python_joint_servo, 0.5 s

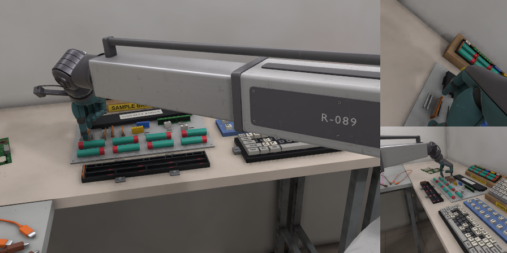R joints -26 86 308 -31 -64 58, 863 314 20, -1 0 -100, 91 -41 -1, 29, tips 15 14 122, 16 81 123, 6 36 87, -9 31 78, -19 32 70. Torso joints 592. Base. Camera -117 513 494, 80 -41 -44, -47 -88 -4
arm.servo_j([-0.453, 1.496, 0.308, -0.535, -1.114, 1.018])
arm.gripper.move(0.029)
arm.move_thumb(0.015, 0.014, 0.122)
arm.move_index(0.016, 0.081, 0.123)
arm.move_middle(0.006, 0.036, 0.087)
arm.move_ring(-0.009, 0.031, 0.078)
arm.move_little(-0.019, 0.032, 0.070)
torso.move(0.592)
base.move(0.000, 0.000, 0.000)

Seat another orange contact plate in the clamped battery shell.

arm.servo_j([-0.454, 1.489, 0.309, -0.540, -1.109, 1.023])
arm.gripper.move(0.021)
arm.move_thumb(0.015, 0.017, 0.122)
arm.move_index(0.016, 0.075, 0.123)
arm.move_little(-0.018, 0.032, 0.071)
